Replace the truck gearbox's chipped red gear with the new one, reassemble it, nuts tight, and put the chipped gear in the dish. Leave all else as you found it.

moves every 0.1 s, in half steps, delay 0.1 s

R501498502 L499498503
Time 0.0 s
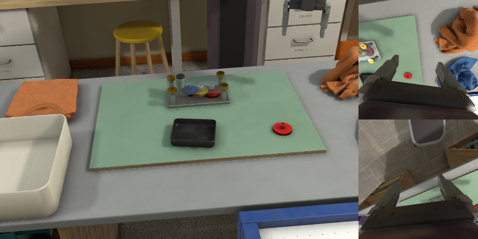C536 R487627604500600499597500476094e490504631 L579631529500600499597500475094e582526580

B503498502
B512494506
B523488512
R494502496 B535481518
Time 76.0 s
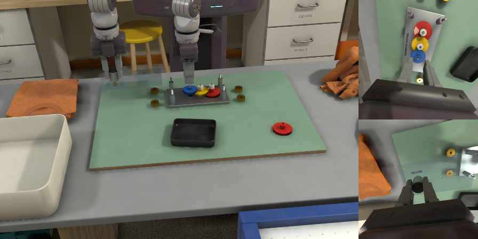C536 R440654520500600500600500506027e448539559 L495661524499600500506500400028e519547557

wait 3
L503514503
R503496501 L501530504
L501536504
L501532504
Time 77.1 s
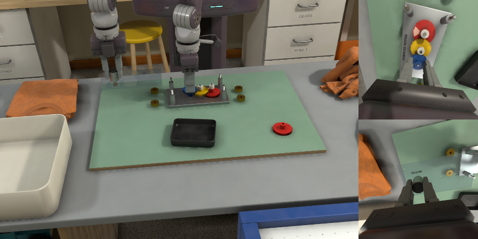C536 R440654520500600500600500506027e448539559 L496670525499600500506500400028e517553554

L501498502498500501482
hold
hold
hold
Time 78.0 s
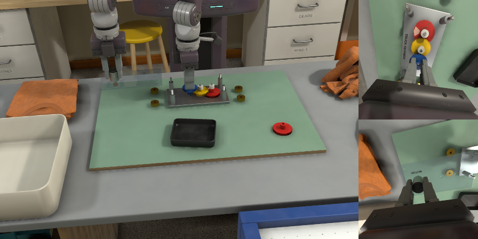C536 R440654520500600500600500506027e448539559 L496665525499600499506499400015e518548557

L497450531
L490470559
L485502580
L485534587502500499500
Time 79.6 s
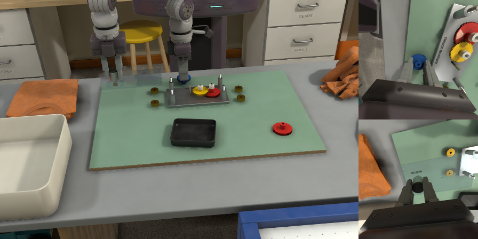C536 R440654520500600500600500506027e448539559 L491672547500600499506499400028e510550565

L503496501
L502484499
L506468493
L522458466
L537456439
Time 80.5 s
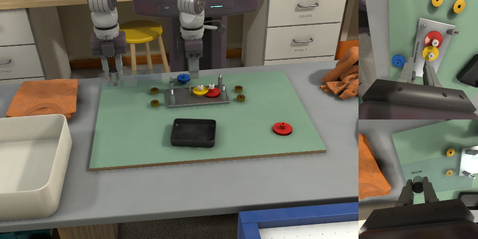C536 R440654520500600500600500506027e448539559 L501662529499600500506500400028e522545558

L513494483
L505496496
hold
hold
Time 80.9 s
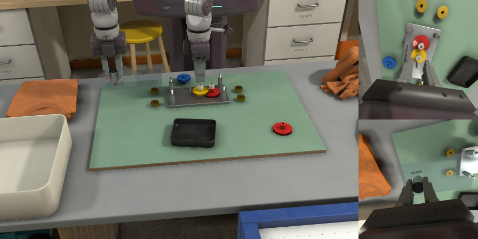C536 R440654521500600500600500506027e448539559 L504661525500600499506499400028e523545557

L503508501
L503520501
L501534502
L501542502
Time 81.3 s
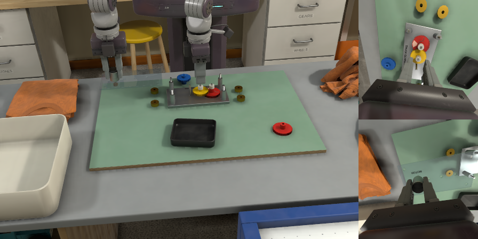C536 R440654520500600500600500506027e448539559 L504664525500600500506500400028e522548555

L501534502
L503522501
L503512501
hold
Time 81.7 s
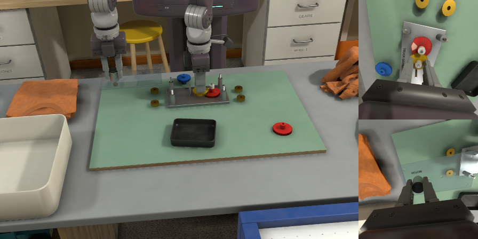C536 R440654520500600500600500506027e448539559 L504671525500600500506500400028e521553553

hold
L501498502500500500480
hold
hold
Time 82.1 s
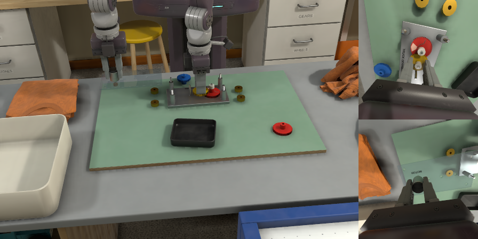C536 R440654520500600500600500506027e448539559 L504672525500600500506500400015e521553553

hold
L501496502
L501486502
L501470502
L503450501
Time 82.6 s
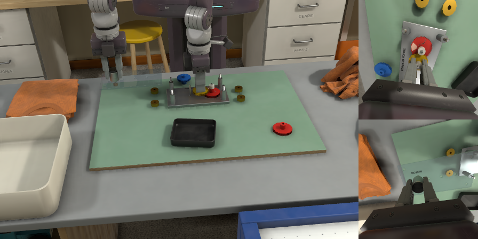C536 R440655520500600500600500506027e448539559 L504670525500600499506499400015e522550554

L503440497
L509450473
L518470444
L524502421
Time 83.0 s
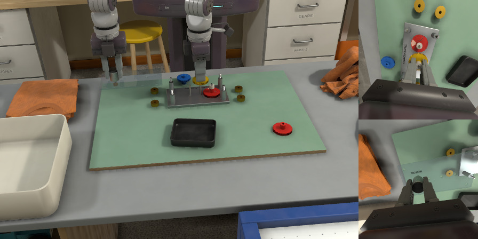C536 R440654521500600500600500506027e448539559 L505659521500600500506500400015e525545555

L526534416
L522556428498500501500
L516564450
L508554476
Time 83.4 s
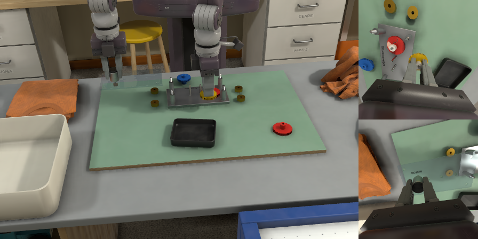C536 R440655520500600500600500506027e448539559 L509667505500600501506501400015e527558544

L502536495
L501518502
L501504502
hold
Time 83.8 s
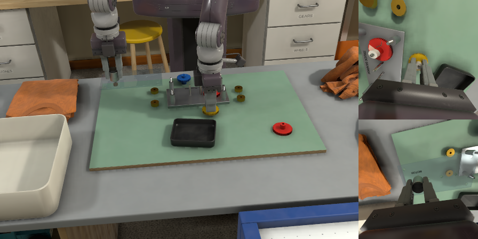C536 R440654521500600500600500506027e448539559 L510674502500600499506499400015e527562542

hold
L501500502500500500513
hold
hold
hold
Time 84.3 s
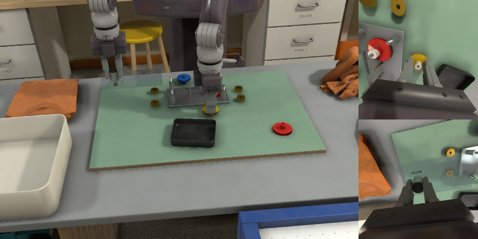C536 R440654520500600500600500506027e448539559 L510674502500600499506499400028e527562542

L501492504
L501482504
L502464506
L502442512
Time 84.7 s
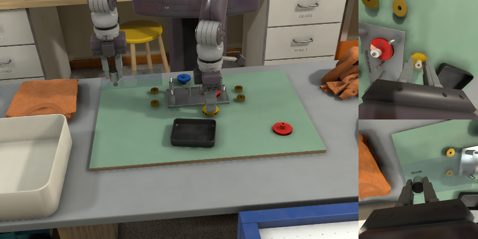C536 R440654520500600500600500506027e448539559 L510670503500600499506499400028e527559543

L504440533
L507458566
L510478584
L512490585
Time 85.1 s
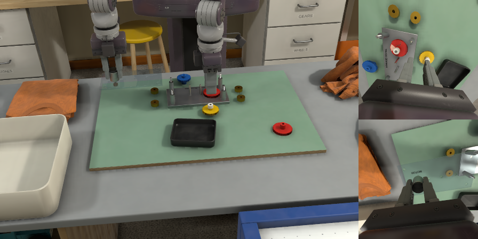C536 R440654521500600500600500506027e448539559 L511661515500600499506499400028e528547552

L509498571
L507500548
L503500526
hold
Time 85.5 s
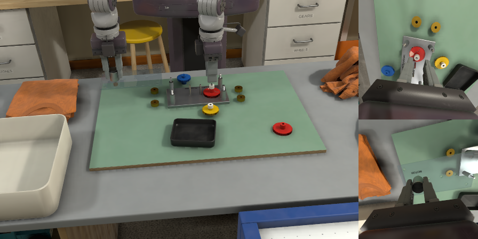C536 R440654520500600500600500506027e448539559 L512661525500600499506499400028e528544557

hold
hold
L503508501
L503520501
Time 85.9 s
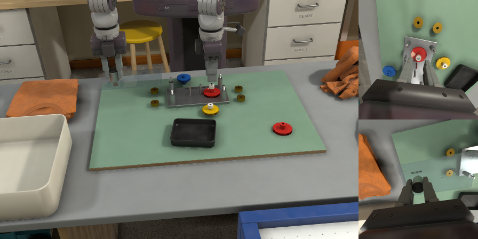C536 R440654520500600500600500506027e448539559 L513662525500600499506499400028e528544556

L501534502
L500544500
L500538500
L503526503
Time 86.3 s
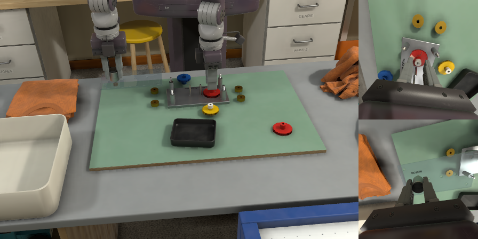C536 R440654520500600500600500506027e448539559 L512671525500600500506500400028e526550552

L501512502
L501504502
hold
hold
L503498501500500500480
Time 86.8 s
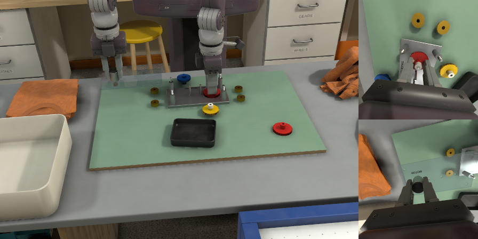C536 R440654520500600500600500506027e448539559 L512672525500600499506499400028e526552552

hold
L501498502
hold
L501496502
L501486502
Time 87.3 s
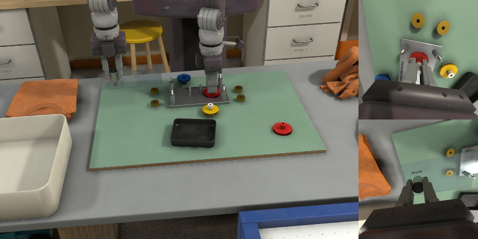C536 R440654520500600500600500506027e448539559 L513672525500600500506500400015e526552552

L501470502
L501452502
L504440499
L513436484
